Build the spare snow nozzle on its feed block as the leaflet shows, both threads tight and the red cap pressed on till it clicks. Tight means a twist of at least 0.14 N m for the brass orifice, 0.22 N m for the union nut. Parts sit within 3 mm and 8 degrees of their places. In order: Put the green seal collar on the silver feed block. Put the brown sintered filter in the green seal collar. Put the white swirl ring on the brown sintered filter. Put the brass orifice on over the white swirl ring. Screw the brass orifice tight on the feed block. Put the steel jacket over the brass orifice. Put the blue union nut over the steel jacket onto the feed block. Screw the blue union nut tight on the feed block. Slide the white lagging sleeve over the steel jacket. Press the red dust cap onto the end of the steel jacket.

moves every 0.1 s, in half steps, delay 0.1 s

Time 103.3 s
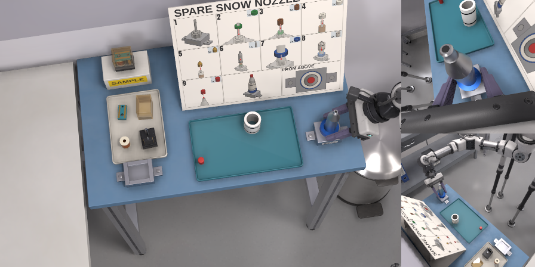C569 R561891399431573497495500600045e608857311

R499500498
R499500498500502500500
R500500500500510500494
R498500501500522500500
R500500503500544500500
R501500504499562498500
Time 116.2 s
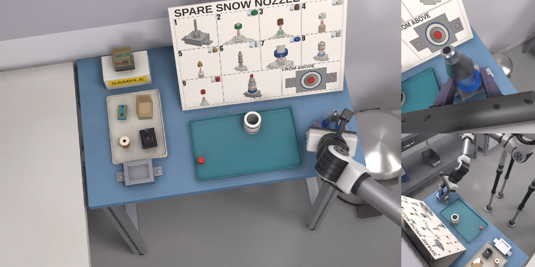C569 R564892401525574562593499464045e612832302

R503502497501574502500
R502502496501558502500e458502571
R500502497500538503514
R499502498500520503512
hold
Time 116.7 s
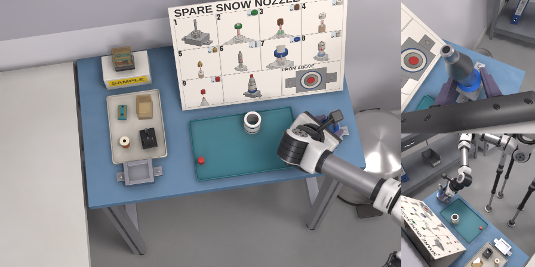C569 R565892400549574546569499428045e604833317

R499500498500502500500
hold
hold
R500500503500490500500
R500500503500478500500
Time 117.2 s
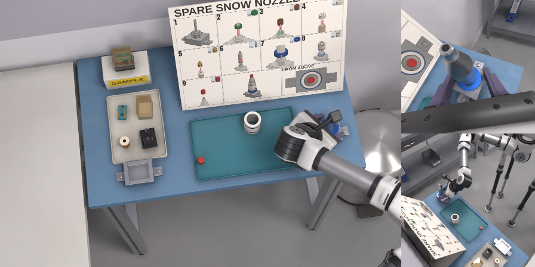C569 R564892400550574545568499427057e604833317

R498500501500458500500
R498500501501440502500
R498498501501428502500
R496500501500422500500
R494500502500418500500e534494410
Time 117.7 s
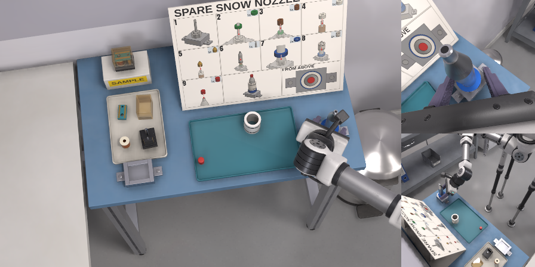C569 R564892400519574565596499473057e614833298

R494500500500418500500
R497498500501426502500
R497500500501434502500e501470467
R497500500501440502500
R498498501500442500500e509536489
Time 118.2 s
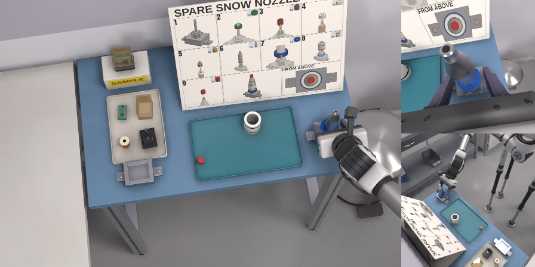C569 R562892400476574563593500536057e617827286

R498498501500442500500e516588497
R496502498500436500500
R496502495500428500500
R493502495500420500500
R496502495501418502500
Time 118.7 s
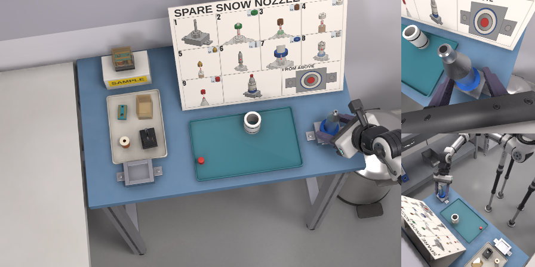C569 R562892400447574542563500578057e618850291

R496502495500420503500
R496500495500424500500
R496500495500436500500
R497500497500456497500
R500500497499474498483
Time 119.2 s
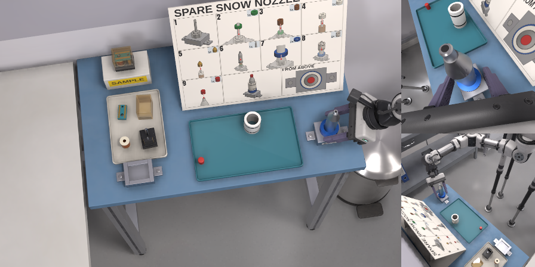C569 R561892399431572502503500600057e610855309

hold
hold
hold
hold
hold
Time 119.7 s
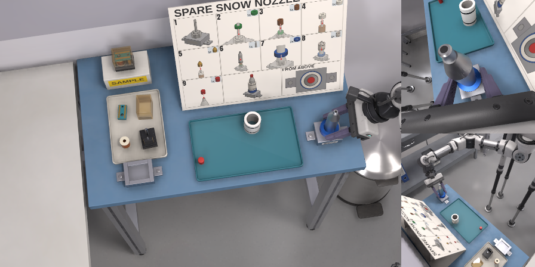C569 R561891399432573496496501600045e609854311

R500500500500504500500
R500500500500512500495
R501500502502528499500
R503500503500550500500
R503500503500568500500
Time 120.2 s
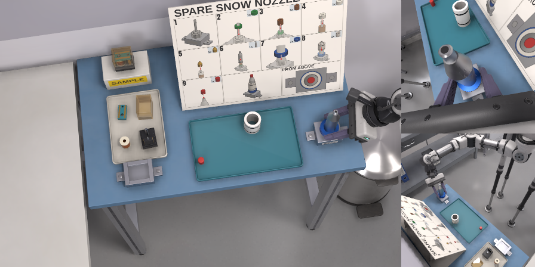C569 R561892399433573515522500598045e612855304

R504500505500576500500
R504500505500580500500
R507500505500582500500
R507500505499578498500
R505500503499568498500
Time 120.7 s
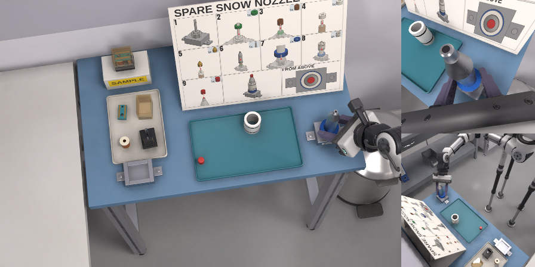C569 R562892400459574554580500560045e619843286

R505500503500560500500
R504500502498556501500e485424505
R504500499498556501500e494484511
R504500499498558501500e500520516
R504500499498564501500
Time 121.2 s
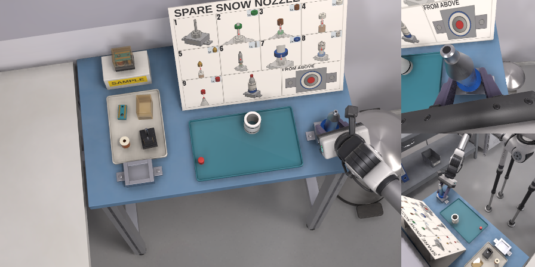C569 R563892401492574567599499513045e617830287

R506500500500574503500
R504500499501580502500
R504500499501582502500
R504500499500578503500
R503502497500574503500
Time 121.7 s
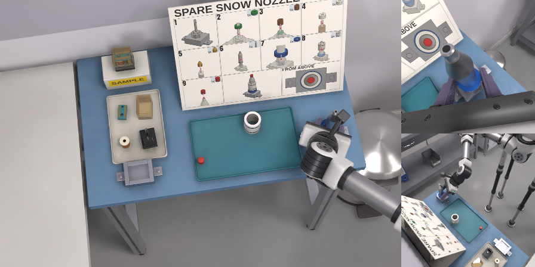C569 R564892400534574558587499451045e610833307

R502502499501558502500
R502502499501538502514e471496543
R500502500501520502513
hold
hold
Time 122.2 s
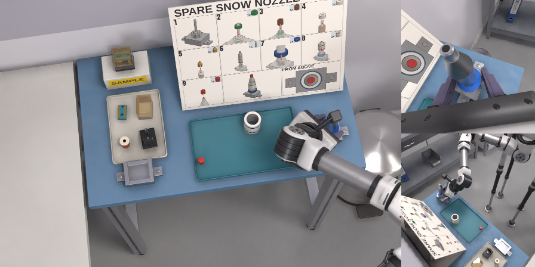C569 R565892400551573545567499426058e603832317

R499500498
hold
hold
hold
R500500500500490500500
R498500501500478500500
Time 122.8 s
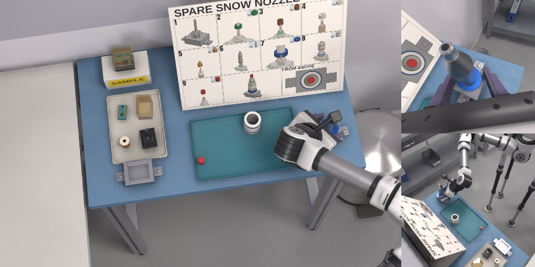C569 R564892400549574547569499428058e604832316

R500500503500458500500
R498500501500440500500
R498498501500426500500
R496498501500420500500
R496500501500418500500
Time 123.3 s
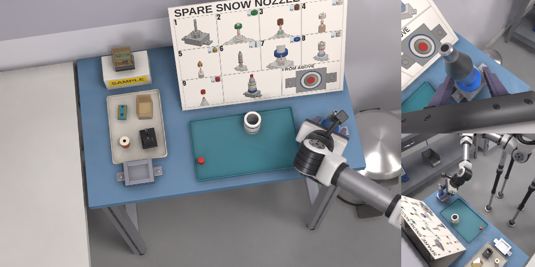C569 R564892400519574565596499473058e614832298

R494502500498418501500
R494500500498426501500e513476444
R497498500501436502500e501466467
R498498501501440502500
R500500500501442502500e509536489
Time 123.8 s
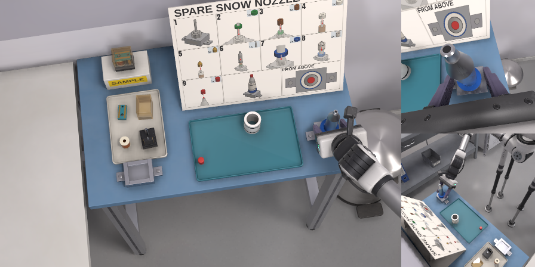C569 R563892400480574564595500530058e617828286

R497500500500442500500e516586497
R496500498500438500500
R495502497500428500500
R495502497501420502500
R496502495501416502500
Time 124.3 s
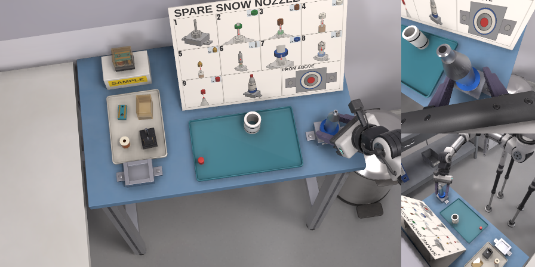C569 R562892400447574542563501578058e618850291

R496500495500418500500
R496500495500424500500
R496500495500438500500
R499500496500456500500
R500500497502474499483
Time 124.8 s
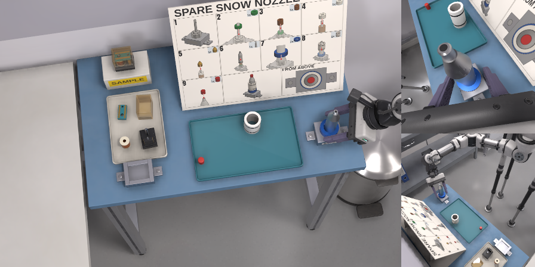C569 R561892399431572502503500600058e610855309

hold
hold
R500500500499500498500
hold
hold
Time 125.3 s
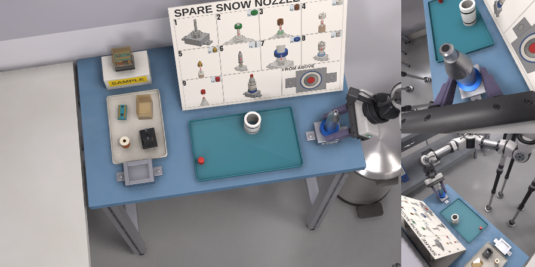C569 R561892399432573497495500600046e609854311

R500500500500504500500
R500500500500514500494
R501500502500530500500
R500502503500548500500
R501502504500566500500
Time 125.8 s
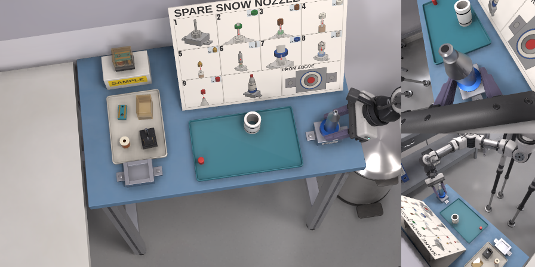C569 R561892399432573507510500599045e612855304

R504500505499576498500
R504500505499580498500
R507500505500580500500
R507500505500576500500
R505500503498568501500
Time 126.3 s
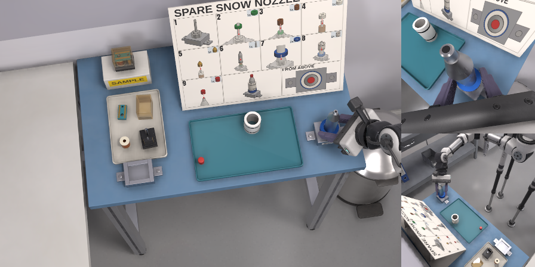C569 R562892400452573549571500570045e619843286

R505500503498560501500
R504500502498556501500e484420506
R503500500498556501500e494482511
R504500499498558501500e500520516
R506500500498566501500
